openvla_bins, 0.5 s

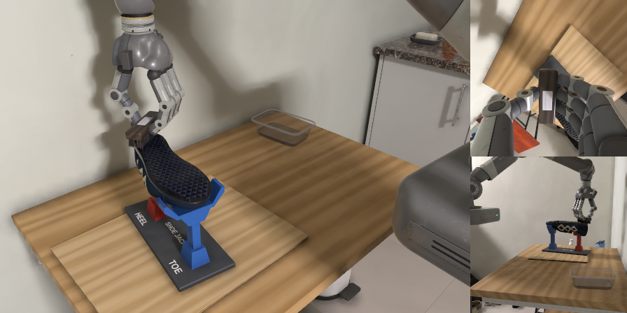R -178 -80 857, 0 87 48, 97 12 -21, 28, tips 0 -28 176, 30 22 178, 0 23 177, -30 24 177. Base. Camera 588, -1 -87 -49

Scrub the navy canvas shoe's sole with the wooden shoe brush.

146 143 102 130 128 128 22 128 128 128 128 128 128 128 128 128 128 128 128 128 128 128
